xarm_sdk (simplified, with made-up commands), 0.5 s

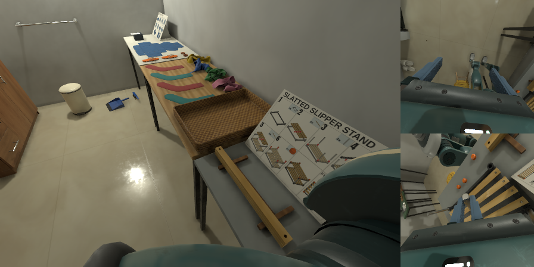R 24 -522 1040, -19 63 -75, 79 -36 -50, 15. L 399 318 1144, 0 0 -100, 0 -100 0, 110. Base. Camera 105 -36 1408, 67 -32 -67, -43 -90 0
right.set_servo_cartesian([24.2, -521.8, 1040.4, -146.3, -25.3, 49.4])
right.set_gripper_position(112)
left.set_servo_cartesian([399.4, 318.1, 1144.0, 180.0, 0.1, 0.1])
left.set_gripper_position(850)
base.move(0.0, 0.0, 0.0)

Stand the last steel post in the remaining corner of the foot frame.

right.set_servo_cartesian([60.9, -470.1, 1042.3, -157.1, -42.6, 65.4])
right.set_gripper_position(52)
left.set_servo_cartesian([399.5, 318.0, 1144.2, 180.0, 0.0, 0.1])
